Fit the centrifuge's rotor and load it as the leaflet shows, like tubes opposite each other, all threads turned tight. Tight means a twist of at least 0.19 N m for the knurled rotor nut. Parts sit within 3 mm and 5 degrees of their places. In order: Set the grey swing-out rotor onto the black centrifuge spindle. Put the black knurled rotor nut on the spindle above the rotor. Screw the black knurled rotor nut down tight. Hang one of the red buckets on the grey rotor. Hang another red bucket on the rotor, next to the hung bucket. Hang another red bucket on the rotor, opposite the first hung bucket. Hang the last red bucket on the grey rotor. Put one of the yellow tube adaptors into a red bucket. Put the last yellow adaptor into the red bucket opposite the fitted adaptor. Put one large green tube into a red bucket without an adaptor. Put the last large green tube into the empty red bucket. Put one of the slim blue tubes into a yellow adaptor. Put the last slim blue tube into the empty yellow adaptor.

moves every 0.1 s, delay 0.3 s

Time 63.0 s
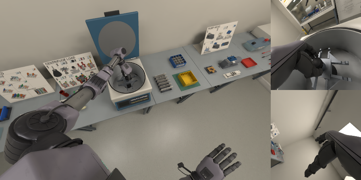C564 R599634230590524536500417556096t515488623i526605624m505606625r484606622l460602603e513639128 L481683370499600493422504562044t515483625i523424626m505424625r489460566l473462559e443623316

L497486498506487497500
L496490498506486497500
L497492499507485496500
L497492499507485497500
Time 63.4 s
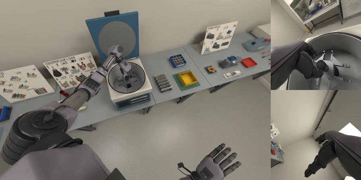C564 R599634230590524536500417556096t515488623i526605624m505606625r484606622l460602603e514639128 L480675370502600499415502552052t515487624i524420626m505420625r489460566l473462560e428627311

L497493498506487497500
L498494499505490498500
L498496499504493499500
hold
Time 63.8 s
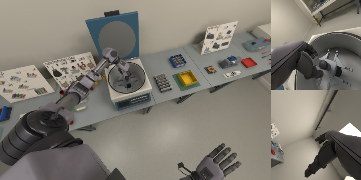C564 R599634230590524536500417556096t515488623i526605624m505606625r484606622l460602603e514639128 L479672370505600508406501535053t515487624i524420626m505419625r489460566l473462560e417628307

L500500500501499499500
hold
hold
hold
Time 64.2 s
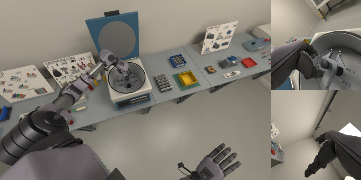C564 R599634230590524536500417556096t515488623i526605624m505606625r484606622l460602603e513639128 L478670370505599515403502525053t515487624i524420626m505419625r489460566l473462560e409627304

B500499505
B499498513
B499496523
B498494532
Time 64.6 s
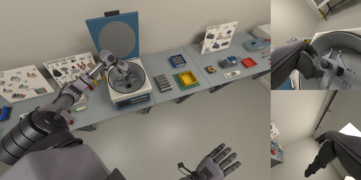C564 R599634231590524536500417556096t515488623i526605624m505606625r484606622l460602603e514639128 L477670370506599515403502524053t515487624i524420626m505419625r489460566l473462560e408627304

B498492541
B498491549
B498490556
B497489563
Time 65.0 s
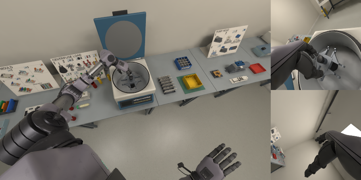C565 R599635233589524538499417556096t515488623i526605624m505606625r484606622l460602603e516640129 L474670370506599515402502522053t515487624i524420626m505419625r489460566l473462560e407628302

B497488569
B497487573
B497486577
B497485581
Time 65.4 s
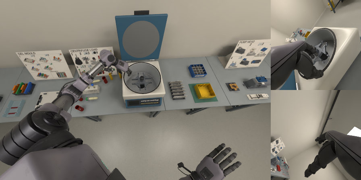C564 R596633236588524540498417556096t515488623i526605624m505606625r484606622l460602603e515639129 L468669369505599515402502520053t515487624i524420626m505419625r489460566l473462560e402626300

B497485583
B497485584
B497486581
B497486578
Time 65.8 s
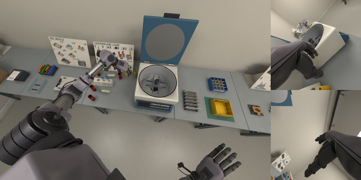C564 R601633237588524541497417556096t515488623i526605624m505606625r484606622l460602603e521639130 L470669369505599515402502518053t515487624i524420626m505419625r489460566l473462560e405626299

B497486576
B497487573
B497488567
B497489562
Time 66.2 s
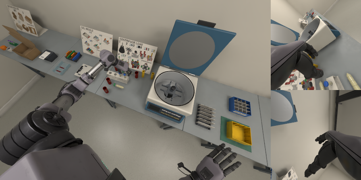C565 R592631233590524537499417556096t515488623i526605624m505606625r484606622l460602603e507636129 L468667371506599515403502523053t515487624i524420626m505419625r489460566l473462560e400624304

B498490555
B498492547
B498493539
B499495530
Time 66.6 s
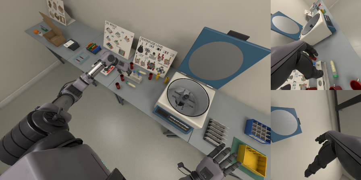C565 R595631230590524537500417556096t515488623i526605624m505606625r484606622l460602603e510637127 L471667368506599515403502523053t515487624i524420626m505419625r489460566l473462560e403624301

B499496521
B499498511
hold
hold
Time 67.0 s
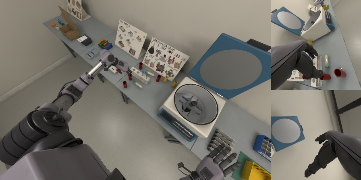C563 R596633233590524536500417556096t515488623i526605624m505606625r484606622l460602603e510638130 L474669373506599515403502525053t515487624i524420626m505419625r489460566l473462560e405626307

hold
hold
hold
L500507500502497500500
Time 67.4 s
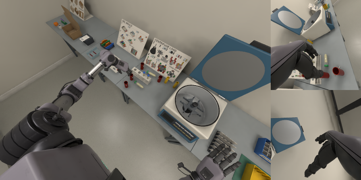C563 R596633231591524534501417556096t515488623i526605624m505606625r484606622l460602603e508638130 L476669373506599515403502526053t515487624i524420626m505419625r489460566l473462560e406626308

L499516499504493500500
L499525498506489499500
L498530498507486499500
L498532498508485500500
L499532498508485501500
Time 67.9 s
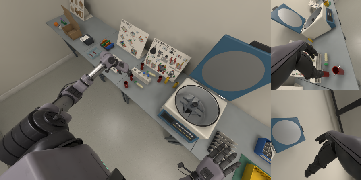C563 R596633231591524534501417556096t515488623i526605624m505606625r484606622l460602603e508638130 L476672373505598518402501521053t515487624i524420626m505419625r489460566l473462560e405628305

L500531499508486501500
L499528499508487501500
L499521499506490501500
L500515499504493501500
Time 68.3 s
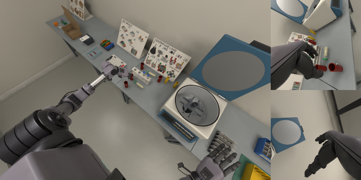C563 R596633231591524534501417556096t515488623i526605624m505606625r484606622l460602603e508638130 L475687373500595530400500498053t515487624i524420626m505419625r489460566l473462560e407637292

L500508500
L500503500501499500500
hold
hold
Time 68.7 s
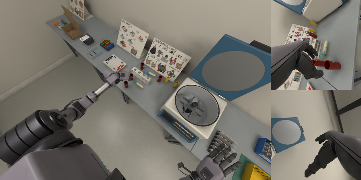C563 R596633231591524534501417556096t515488623i526605624m505606625r484606622l460602603e508638130 L475694372495593536401500485053t515487624i524420626m505419625r489460566l473462560e410642286

hold
hold
L500508501500501500500
L500517501500502500500
L500525501500502501500
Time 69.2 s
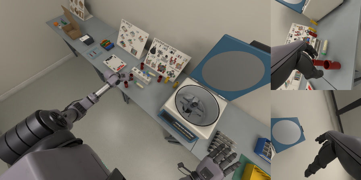C563 R596633231591524534501417556096t515488623i526605624m505606625r484606622l460602603e508638130 L475695372494593537401500484053t515487624i524420626m505419625r489460566l473462560e410642286

L499529502500503501500t500497500i500502500m500502500
L500526502t500494500l500500499
L500519502500502500500t500498500l500500499
L500510501l500501500
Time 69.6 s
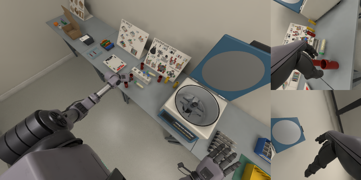C563 R596633231591524534501417556096t515488623i526605624m505606625r484606622l460602603e508638130 L475703373495593537401499487053t515487624i524420626m505419625r489460566l473462560e414643286

Ll500500501
hold
Lt500499500i500503500m500502500
Lt500495500i499506500m500505500
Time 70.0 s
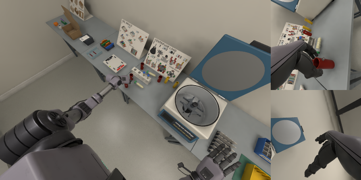C563 R596633231591524534501417556096t515488623i526605624m505606625r484606622l460602603e508638130 L475710374495593537401499490048t515485624i523421626m505421625r489460566l473463560e417644286

Lm500505500
Lt500496500i499506500m500505500
Lt500496500i499507500m500505500
Lt500496500i499507500m500505500
Lt500501500i500502499m500505500
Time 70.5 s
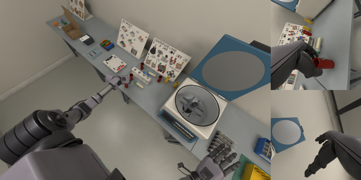C563 R596633231591524534501417556096t515488623i526605624m505606625r484606622l460602603e508638130 L475710374495593537401499489039t515481624i523427626m505426625r489460566l473462560e417644286

Lm500505500
Lt501491499i499507499m500503499l500500499
Lt502474494i499514497m500508496r500500498l500500497
Lt504460486i498521494m500515493r500500497
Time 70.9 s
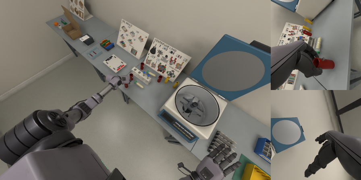C563 R596633231591524534501417556096t515488623i526605624m505606625r484606622l460602603e508638130 L475710374495593537401499489035t515481625i522431626m505431626r489460566l473462560e417644286

Lt504458483i498523492m500518492l500500497
Li498524491m500519492r500500497l500500498
Lr500500497l500500498
Lt506463486i498523492m500517493l500500498
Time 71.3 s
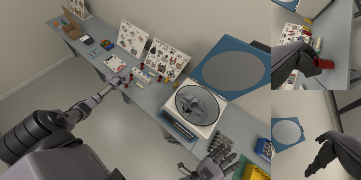C563 R596633231591524534501417556096t515488623i526605624m505606625r484606622l460602603e508638130 L475710374495593537401499489031t514478624i522432626m505432625r489460563l473462557e417644286

Lt505470491i498519494m500514495r500500497l500500498
Lt505471491l500499498
Lm500513495r500499497l500499498
Lt505470490l500499498
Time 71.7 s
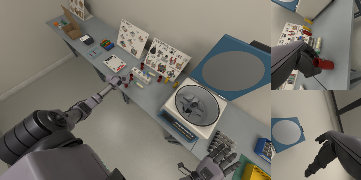C563 R596633231591524534501417556096t515488623i526605624m505606625r484606622l460602603e508638130 L475710374495593537401499489030t513478624i522432626m505432625r489460560l473462555e417644286

L500501500
Lr500499499l500499499
L501501499
hold
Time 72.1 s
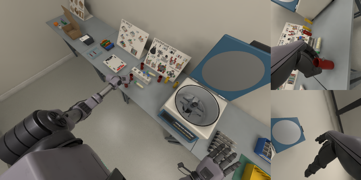C563 R596633231591524534501417556096t515488623i526605624m505606625r484606622l460602603e508638130 L475710374495593537401499489031t515478624i522432626m505432625r488459557l473461552e417644286

Lt504468490i498520494m500514495r500499499l500499499
Lt505464487i498522493m500516494
L500497500t506459483i498525491m500518492
L500490500
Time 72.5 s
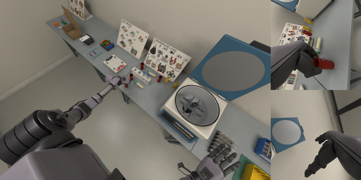C563 R596633231591524534501417556096t515488623i526605624m505606625r484606622l460602603e508638130 L475710374495593537401499489031t514478624i522432626m505433625r488457556l472460551e417644286

L501478500500501500500t505462486i498523492m500516493
L502466499500503500500t504470491i498519494m500513495
L503457498500505499500t504468490i498520494
L504452497500507499500t505464487i498522492m500515494
L505451496500509500500t505460485i498524492m500517493
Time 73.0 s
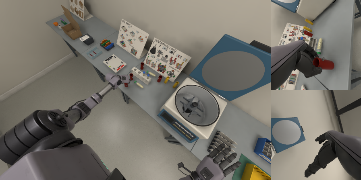C563 R596633231591524534501417556096t515488623i526605624m505606625r484606622l460602603e509638130 L475704373496593537400499490030t515478624i522432626m505433625r488457555l472460551e413642287

L506449495500510500500t506459483i498525490m500518492
L506449495499509499500
L505449496499509499500
L505450497500509500500
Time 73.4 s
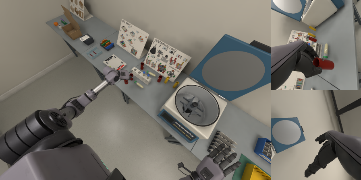C563 R596633231591524535501417556096t515488623i526605624m505606625r484606622l460602603e509638130 L477683372500593538400500502030t515478624i522432626m505433625r488457555l472460551e404636292

L506451496500509500500
L505457496500508499500
L503469497499506499500
L502480499499504500500
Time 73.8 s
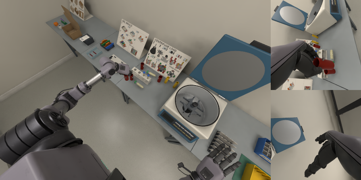C563 R596633231591524535501417556096t515488623i526605624m505606625r484606622l460602603e509638130 L480662369505593537401500515030t515478624i522432626m505433625r488457555l472460551e397626302

L502491500
L501498500
hold
hold
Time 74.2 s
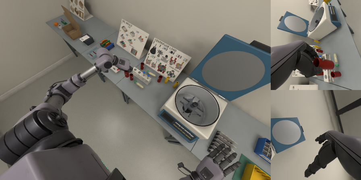C563 R596633231591524534501417556096t515488623i526605624m505606625r484606622l460602603e509638130 L481650368509593536402500522030t515478624i522432626m505433625r488457555l472460551e395620306

hold
hold
L500499501
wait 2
L500500500
hold
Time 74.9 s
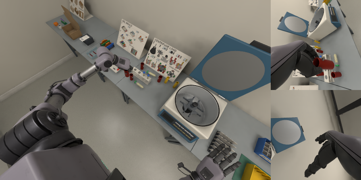C563 R596633231591524534501417556096t515488623i526605624m505606625r484606622l460602603e508638130 L481650369509593536403500522030t515478624i522432626m505433625r488457555l472460551e395620306

B500500499
Lt504459484m500517493 B503497492
B507491480
B512485465
B517479452
B521475442
B523471434
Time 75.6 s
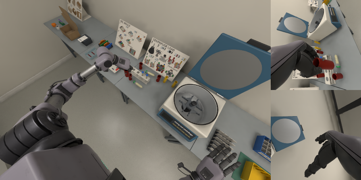C563 R597633230591524533502417556096t515488623i526605624m505606625r484606622l460602603e509638130 L483650368509593536403500523030t514478624i522433626m505433625r488457555l472460551e397620307

B524468428
B525467426
B524468427
B523471432
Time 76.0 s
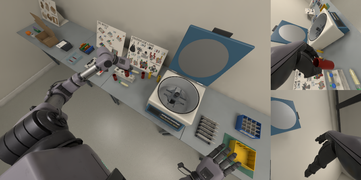C565 R602635226591524533502417556096t515488623i526605624m505606625r484606622l460602603e513640126 L490652366509593536403500524030t514478624i522433626m505433625r488457555l472460551e403622305

Lt507459484 B520474440
B517478450
B513483461
B509490475
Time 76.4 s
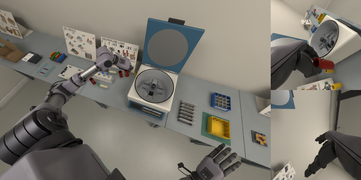C564 R603633224592524530503417556096t515488623i526605624m505606625r484606622l460602603e511639126 L495650366510593536404500527030t514478624i522433626m505433625r488457555l472460551e410621310

hold
hold
hold
hold
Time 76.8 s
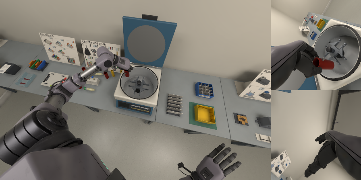C564 R602633227591524535501417556096t515488623i526605624m505606625r484606622l460602603e515638126 L488650365508593536403500522030t515478624i522432626m505433625r488457555l472460551e401621303

hold
hold
hold
L502507498
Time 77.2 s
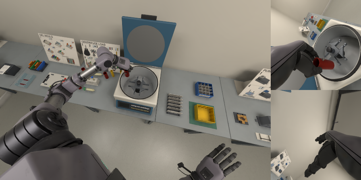C564 R601633228590524535500417556096t515488623i526605624m505606625r484606622l460602603e515638126 L485650365508593536402500522030t515478624i522433626m505433625r488457555l472460551e400620302

L505515496
L509526492
L511533490
L510534490
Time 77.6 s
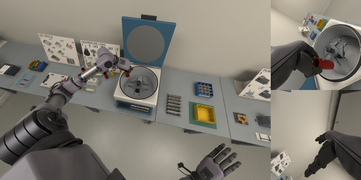C564 R601633228590524535500417556096t515488623i526605624m505606625r484606622l460602603e515638126 L486653364508593536402500522030t515478624i522433626m505433625r488457555l472460551e401623300

L509531492501500500500
L505524496
L502518498
L500509500
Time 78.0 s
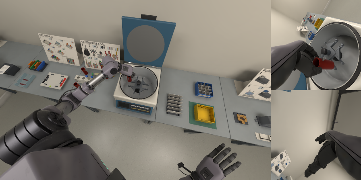C564 R601633228590524535501417556096t515488623i526605624m505606625r484606622l460602603e514638126 L490667360508593536402500522030t515478624i522433626m505433625r488457555l472460551e410635292

hold
hold
hold
L500500500
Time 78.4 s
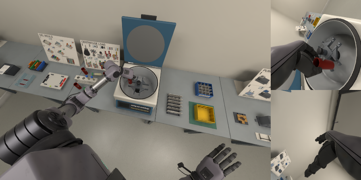C564 R601633228590524535500417556096t515488623i526605624m505606625r484606622l460602603e515638126 L491672360508593537402500522030t515478624i522433626m505433625r488457555l472460551e412637289

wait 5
L499499500
hold
hold
hold
L500500500
L500501500499500501500
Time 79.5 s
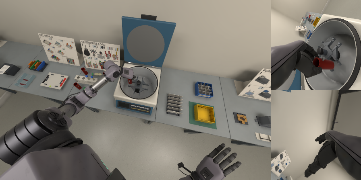C564 R601633228590524535500417556096t515488623i526605624m505606625r484606622l460602603e515638126 L491672360508593537402500522030t515478624i522433626m505433625r488457555l472460551e412637289

L500503501497501501500
L500504501497502501500
L500504501497501501500
L500505500498501501500
L500505501t504459484i498526490m500516494
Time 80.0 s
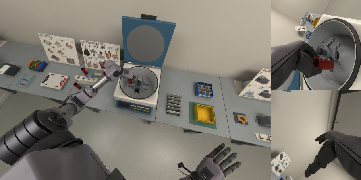C564 R601633228590524535500417556096t515488623i526605624m505606625r484606622l460602603e515638126 L491673360508594534403500523030t515478624i522433626m505433625r488457555l472460551e413637290

L500505501
L500505500
hold
hold
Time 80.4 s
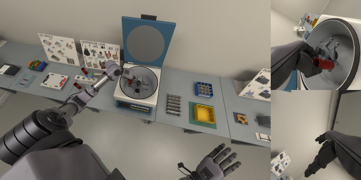C564 R601633228590524535500417556096t515488623i526605624m505606625r484606622l460602603e515638126 L491675360507594532403499524030t514478624i522433626m505433626r488457555l472460551e415637290

hold
L500506501t507460484m500517493
L499513501
L500518500
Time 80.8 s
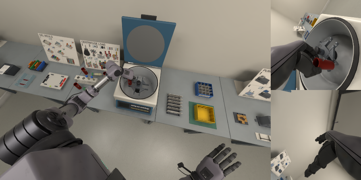C564 R601633228590524535500417556096t515488623i526605624m505606625r484606622l460602603e515638126 L491676360507594532403499524030t513478624i522433626m505433626r488457555l472460551e415638290

L500521500
L500522500500499500500
L500521500
L500519500
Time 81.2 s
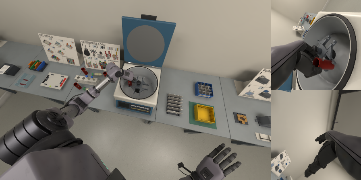C564 R601633228590524535500417556096t515488623i526605624m505606625r484606622l460602603e515638126 L491684360507594532403499524030t514478624i522433626m505433626r488457555l472460551e417640288

L500515500
L500512500
L500508500
L499505500
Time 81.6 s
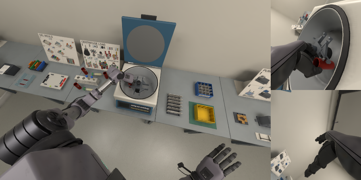C564 R601633228590524535500417556096t515488623i526605624m505606625r484606622l460602603e515638126 L491692360507594532403499523030t514478624i522433626m505433626r488457555l472460551e420641286

hold
hold
hold
L500500501t504478495i499514496m500509497
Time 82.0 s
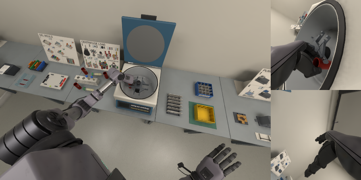C564 R601633228590524535500417556096t515488623i526605624m505606625r484606622l460602603e514638126 L491694360507594532403499523030t514478624i522433626m505433626r488457555l472460551e421642285

Lt500499500i500501500m500501500
Lt500501500i500499500m500499500
hold
Lt500500499i500499500m500499500
hold
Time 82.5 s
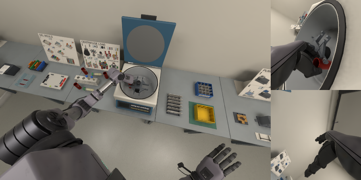C564 R601633228590524535500417556096t515488623i526605624m505606625r484606622l460602603e515638126 L491694360507594532403499523034t514480625i522431626m505431626r488457555l472460551e421642285

Lt500504500i500496500m500496500r500500501
Lt501505500i501492499m500492499r500502505l500501504
Lt501503500i501494499m500493499r500503506
Lt501500500m500497499r500502507l500501504
Lt501498500i500501500m500499500r500501505l500501504
